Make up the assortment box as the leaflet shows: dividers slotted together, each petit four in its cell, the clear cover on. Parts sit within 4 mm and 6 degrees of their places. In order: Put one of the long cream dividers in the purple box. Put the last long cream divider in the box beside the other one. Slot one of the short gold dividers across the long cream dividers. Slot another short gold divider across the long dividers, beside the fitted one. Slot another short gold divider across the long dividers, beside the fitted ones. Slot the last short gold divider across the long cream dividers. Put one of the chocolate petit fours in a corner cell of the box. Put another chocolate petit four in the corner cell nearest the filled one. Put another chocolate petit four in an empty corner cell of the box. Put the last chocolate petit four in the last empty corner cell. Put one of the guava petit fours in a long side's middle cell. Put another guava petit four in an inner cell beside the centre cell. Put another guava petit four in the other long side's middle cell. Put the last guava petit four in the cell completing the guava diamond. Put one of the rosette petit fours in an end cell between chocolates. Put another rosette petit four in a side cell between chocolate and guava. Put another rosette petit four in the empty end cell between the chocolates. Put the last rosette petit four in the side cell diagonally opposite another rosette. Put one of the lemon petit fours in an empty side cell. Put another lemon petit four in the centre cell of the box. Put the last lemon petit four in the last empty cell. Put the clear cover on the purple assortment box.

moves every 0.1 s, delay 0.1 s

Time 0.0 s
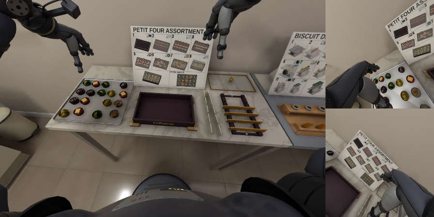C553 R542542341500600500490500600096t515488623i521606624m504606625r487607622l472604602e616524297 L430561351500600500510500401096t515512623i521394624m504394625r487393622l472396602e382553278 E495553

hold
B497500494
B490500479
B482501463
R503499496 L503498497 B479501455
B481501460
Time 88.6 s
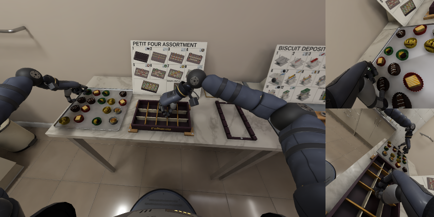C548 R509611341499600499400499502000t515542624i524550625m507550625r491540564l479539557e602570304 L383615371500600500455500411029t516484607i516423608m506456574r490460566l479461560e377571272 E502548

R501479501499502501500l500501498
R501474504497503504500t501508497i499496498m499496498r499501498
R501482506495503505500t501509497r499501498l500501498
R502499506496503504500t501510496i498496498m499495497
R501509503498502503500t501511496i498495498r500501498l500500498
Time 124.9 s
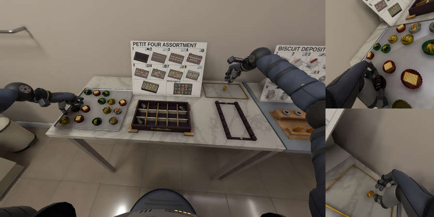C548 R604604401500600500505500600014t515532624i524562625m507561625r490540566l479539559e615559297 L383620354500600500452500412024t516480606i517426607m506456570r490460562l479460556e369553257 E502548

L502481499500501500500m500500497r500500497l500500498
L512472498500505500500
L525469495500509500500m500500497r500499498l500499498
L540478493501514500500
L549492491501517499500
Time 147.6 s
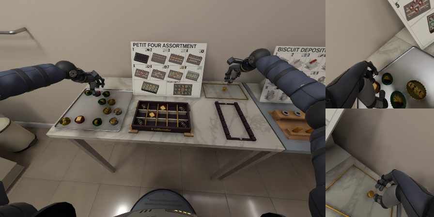C548 R604605401500600500505500600014t515532624i524562625m507561625r490540566l479539559e615560297 L406612385501600500496500400029t516484607i517423608m506456574r490459566l479461560e383546286 E502548

L484514509
L495512503
L500506500501500500500
hold
hold
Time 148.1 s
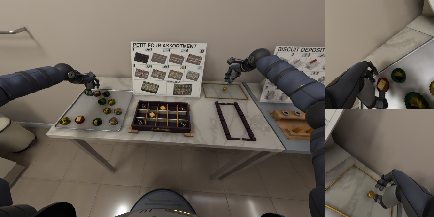C548 R604605401500600500505500600014t515532624i524562625m507561625r490540566l479539559e615560297 L399617388500600500501500400029t516484607i517423608m506456574r490459566l479461560e384548287 E502548

hold
L500504499
L500509499
L500511499
L500509500
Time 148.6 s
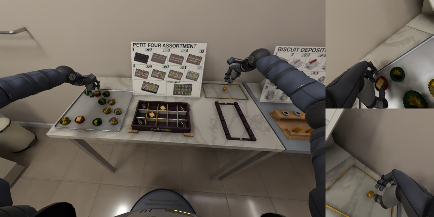C548 R604605401500600500505500600014t515532624i524562625m507561625r490540566l479539559e615560297 L399620388500600500501500400029t516484607i517423608m506456574r490459566l479461560e385549288 E502548

L500506500e502498502
Le502496502
hold
hold
Lt500496500i500504500
Lt500495500i500505500
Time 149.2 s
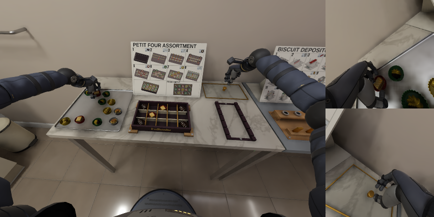C548 R604605401500600500505500600014t515532624i524562625m507561625r490540566l479539559e615560297 L399621388500600500501500400029t516484607i517423608m506456574r490459566l479461560e385549288 E502548

Li500505500
Lt500500499i500501499
Lt500497499i500503499m500500498r500500498l500499498
Lm500500497r500500497l500500497
Lt500496499i500504499m500500497r500500497l501500497
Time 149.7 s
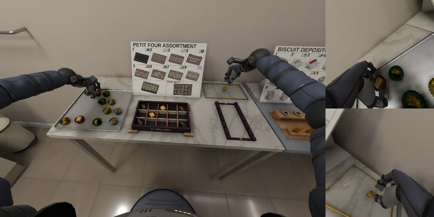C548 R604605401500600500505500600014t515532624i524562625m507561625r490540566l479539559e615560297 L399621388500600500501500400024t516481606i516426607m506456573r490459565l479461559e385549288 E502548

L500500499i501504499m500500497r500500497l501500497
L500499499m500500497r500500497
L500490499m500500497r500500497l500500498
L502480499m500500497r500500497l500500498
L511471494500504500500
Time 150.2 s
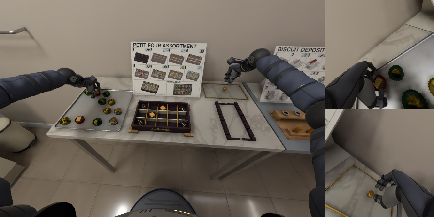C548 R604605401500600500505500600014t515532624i524562625m507561625r490540566l479539559e615560297 L399619387500600500501500400024t516480606i517426608m506456568r490460560l479461555e384547287 E502548

L522469487500510500500m500499497r500499498l500499499
L533479480500515500500
L542492475499518500500
L545500474499519500500r499499499l500499499e496498494
L546500474500519500500e497497495
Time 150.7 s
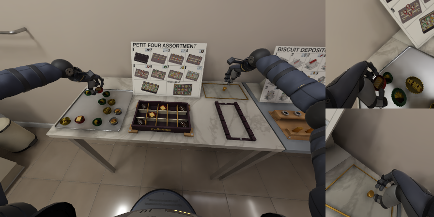C548 R604605401500600500505500600014t515532624i524562625m507561625r490540566l479539559e615560297 L415609379500600500478500402024t516480606i517426608m506455564r490459558l479460553e381544282 E502548

L546500473500520500500e498500497
L546499473500520499500
L546500473499520499500
L546500474499519500500e504496505
L546500474499519500500
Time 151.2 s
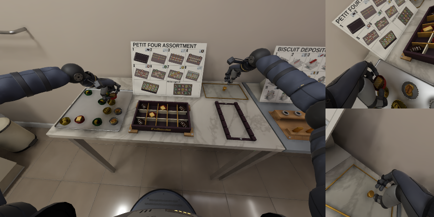C548 R604605401500600500505500600014t515532624i524562625m507561625r490540566l479539559e615560297 L440608365499600500445500417024t516480606i517426608m506455564r490458557l478459552e381544282 E502548

L546500473500519499500
L546500473500520499500
L545500474500520500500e511498514
L545500474499519500500e514497517
L546500473499519500500e516497518
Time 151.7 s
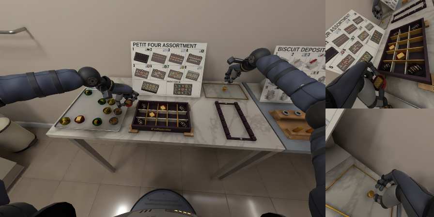C548 R604604401500600500505500600014t515532624i524562625m507561625r490540566l479539559e615560297 L464608351499600501419500442024t516480606i517426608m506455564r490458557l478459552e386543288 E502548

L546500473500520500500e519499520
L546499474500520499500e520499520
L546499474499519499500
L545500474500519500500
L542503475500518500500
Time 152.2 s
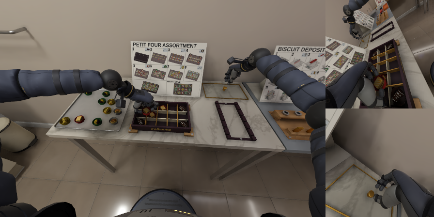C548 R604604401500600500505500600014t515532624i524562625m507561625r490540566l479539559e615560297 L489608338500600500403500474024t516480606i517426608m506455564r490458557l478459552e398542300 E502548

L537506478500516499500
L523511486500510499500e519504513
L509514495e508504506
L501510499
hold
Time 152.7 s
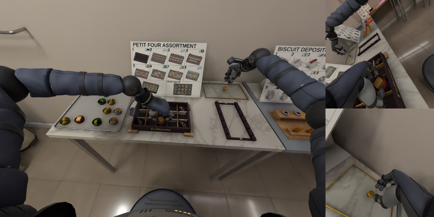C548 R604605401500600500505500600014t515532624i524562625m507561625r490540566l479539559e615560297 L502614330500600501400500493024t516480606i517426608m506455564r490458557l478459552e405545306 E502548

L500500500
hold
L500501500
L499503500499499500500
L498505500499498500500
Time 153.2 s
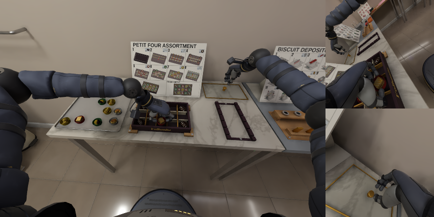C548 R604605401500600500505500600014t515532624i524562625m507561625r490540566l479539559e615560297 L502614330500600500400500493024t516480606i517426608m506455564r490458557l478459552e405545306 E502548

L499506500
L500507500
L500505500
hold
hold
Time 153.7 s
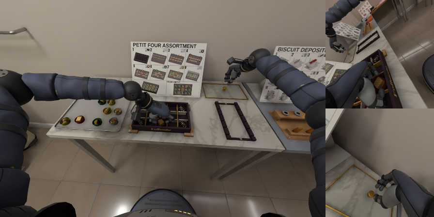C548 R604605401500600500505500600014t515532624i524562625m507561625r490540566l479539559e615560297 L502617330500600500400500491024t516480606i517426608m506455564r490458557l478459552e405547306 E502548

Lt501498500
Lt500499500i500501500
Lt499501500i500499500
Lt499502500i500498500
Lt499502500i500498499
Li500499500
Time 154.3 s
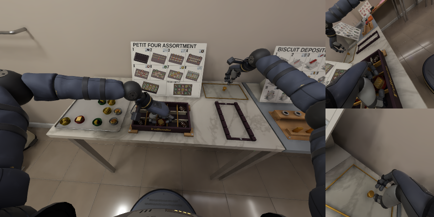C548 R604605401500600500505500600014t515532624i524562625m507561625r490540566l479539559e615560297 L502617330500600500400500491027t516482607i517424607m506455564r490458557l478459552e405547306 E502548

L500498500t500501500i499498500m500501502r500500502l500500502
L499491500m500501505l500500503
L494483500500499500500m500501507r500501506l500501503
L478482502500495500500m500500506r500500504l500500503
L460486503500492500500m500500504r500499503l500500502
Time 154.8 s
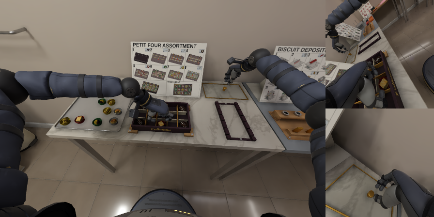C548 R604605401500600500505500600014t515532624i524562625m507561625r490540566l479539559e615560297 L500612330500600500401500490028t516483607i516422607m506457570r490459562l478460555e404545305 E502548

L448493503500490500500m500500503r500500502e460498467
L444499504500489500500l501500501e461498463
L445501505500488500500
L446501504499489501500r500500501l500500501
L445501504499489501500r500501501l500501501
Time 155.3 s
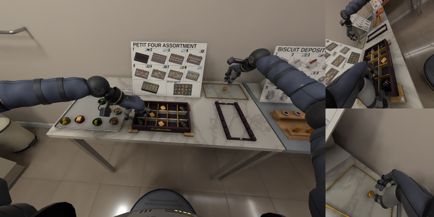C548 R604605401500600500505500600014t515532624i524562625m507561625r490540566l479539559e615560297 L470610332500600500405500468028t516483607i516422607m506457574r490459564l478459558e382546283 E502548

L444501504500489501500
L444501504500489500500r500501501
L445501504500489500500r500500501l501500501e483505462
L445501505500489501500
L445501505500488501500l501501501
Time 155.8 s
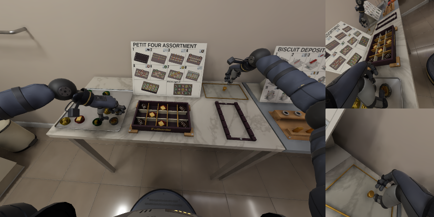C548 R604605401500600500505500600014t515532624i524562625m507561625r490540566l479539559e615560297 L440610334500600500414500450028t516483607i516422607m506457574r490460566l479460559e371550262 E502548

L445501504500488500500
L444501504500489500500
L444501505500489501500
L446502504500489501500
L449504504500490501500
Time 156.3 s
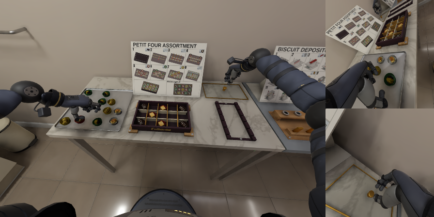C548 R604605401500600500505500600014t515532624i524562625m507561625r490540566l479539559e615560297 L413611336500600500425500434028t516483607i516422607m506457574r490460566l479461560e368553249 E502548

L455507504500491500500
L472513503500494500500
L488515501
L497510500500499501500
hold
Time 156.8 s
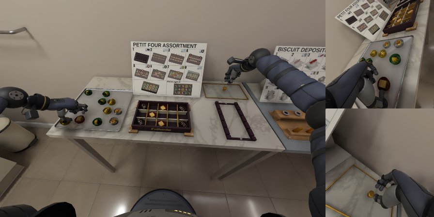C548 R604605401500600500505500600014t515532624i524562625m507561625r490540566l479539559e615560297 L397617337500600500433500426028t516483607i516422607m506457574r490460566l479461560e367554244 E502548

hold
hold
L501505499500502500500
L502509499
L502511499500502500500
L501510499
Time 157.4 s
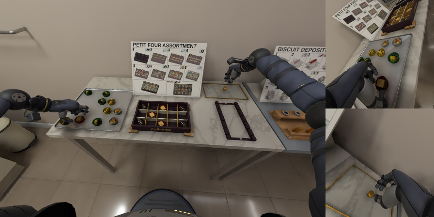C548 R604605401500600500505500600014t515532624i524562625m507561625r490540566l479539559e615560297 L397619336500600500432500427028t516483607i516422607m506457574r490460566l479461560e367555244 E502548

hold
L500502500
hold
L500500500
Lt500498500i500502500
Lt501495500i501505500
Lt501495500
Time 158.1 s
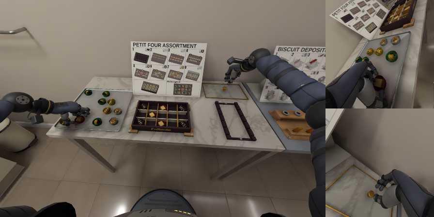C548 R604605401500600500505500600014t515532624i524562625m507561625r490540566l479539559e615560297 L398621336500600500431500428027t516482607i516423608m506457574r490460566l479461560e367555245 E502548

Lt501498500i500502500
Lt500499499i500502499m500500499r500500499l500500499
Lt500497499i500504499m500500497r500500497l500500498
Ll501500497
Lm500500497r500500497
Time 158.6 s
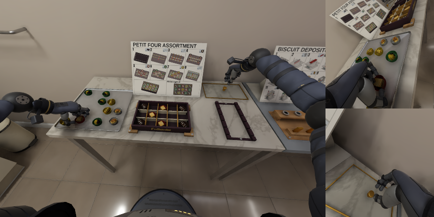C548 R604605401500600500505500600014t515532624i524562625m507561625r490540566l479539559e615560297 L398621336500600500431500428024t516480606i516426607m506457572r490460564l479461558e367555245 E502548

L499499500t500496499m500500497r500500497l501499497
L499492500m500500497r500500497
L501483500m500500497r500500497l500500498
L509474500500499500500m500500497r500499497l500500498
L520468500500498500500
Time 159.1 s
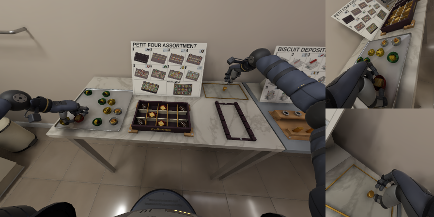C548 R604605401500600500505500600014t515532624i524562625m507561625r490540566l479539559e615560297 L398617336500600501431500427024t516480606i516426608m506456568r490460560l479461554e367554244 E502548

L535476501499497500500i501504499m500499498l500499499
L547490502499495500500
L554498503500494500500m500499499r500499499l500499499
Re501500500 L555500502500494500500e504492523
L554499502500494500500
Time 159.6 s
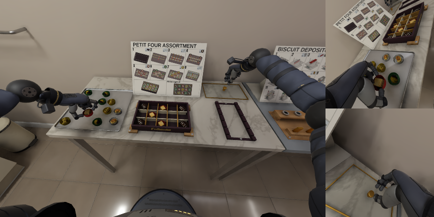C548 R604605401500600500505500600014t515532624i524562625m507561625r490540566l479539559e615560297 L420609338500600500437500422024t516480606i517426608m506455565r490459558l478459552e368552251 E502548

L554498502501494500500
L555500501500495499500
L554500502500494499500
L554500502500494499500e519490543
L554500502500494500500e524488546
